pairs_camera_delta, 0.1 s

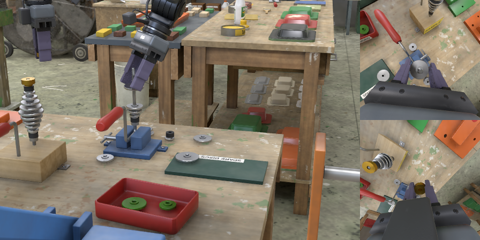R -333 -159 1310, 0 94 33, -47 -29 83, 27. L -116 -92 1302, -43 90 5, -50 -28 82, 48. Base. Camera 513, 0 -94 -33

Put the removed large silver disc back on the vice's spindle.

R: position x=+0 y=+0 z=+0 grip=-27 | L: position x=+0 y=+26 z=+9 rotation rx=+0.0 ry=+0.0 rz=+0.2 grip=-10 | base forward=+0 left=+0 turn_left=+0.0
